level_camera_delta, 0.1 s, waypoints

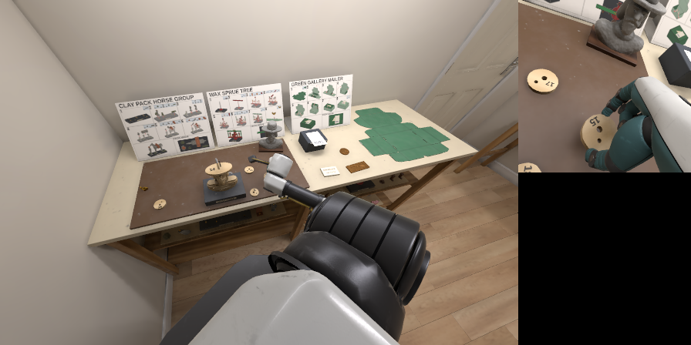R 47 633 515, -16 99 3, 20 0 98, 31, tips 15 13 124, 15 74 125, 6 44 64, -10 41 57, -21 40 52. Base. Head -45 50. Camera 694, 0 77 64, 100 0 0

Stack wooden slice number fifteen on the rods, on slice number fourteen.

R495496505500472501485t500513499i501489498m500500499r499502499l500500500 B500500500 E505501
